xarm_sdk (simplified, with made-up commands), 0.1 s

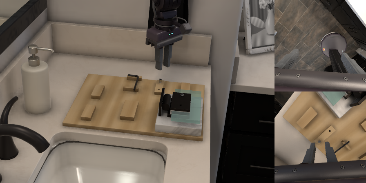R 170 -607 90, 0 0 -100, 98 22 0, 24. L 343 295 351, 0 0 -100, 0 -100 0, 110. Base. Camera 897 430 697, -46 -74 -49, -86 51 3
right.set_servo_cartesian([169.7, -606.7, 90.2, -179.8, -0.3, 102.5])
right.set_gripper_position(185)
left.set_servo_cartesian([343.2, 295.3, 350.8, -179.9, 0.1, 0.0])
left.set_gripper_position(850)
base.move(0.0, 0.0, 0.0)

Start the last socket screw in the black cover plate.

right.set_servo_cartesian([167.0, -613.7, 81.1, -179.8, -0.2, 110.6])
left.set_servo_cartesian([343.1, 295.4, 350.7, -179.9, 0.1, 0.0])
